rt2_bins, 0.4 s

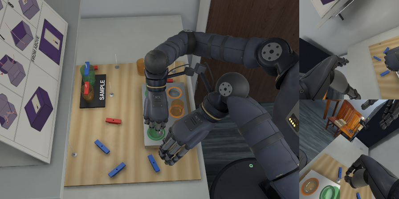R 479 -243 188, 0 -2 -100, 43 90 -2, 0, tips 15 38 124, 16 53 126, 6 44 72, -10 40 65, -22 39 58. L 504 -83 344, 0 0 -100, -100 0 0, 96, tips 15 12 123, 21 -106 124, 4 -106 125, -13 -107 122, -28 -104 102. Camera 771 259 1140, -26 -52 -81, -89 45 0

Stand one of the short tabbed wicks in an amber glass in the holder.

0 68 113 128 124 129 128 255 128 128 128 128 128 128 128 128 128 128 128 128 128 128 128 128 128 128 128 128 128 0 128 128 128 128 128 128 128 128 128 128 128 128 128 128 128
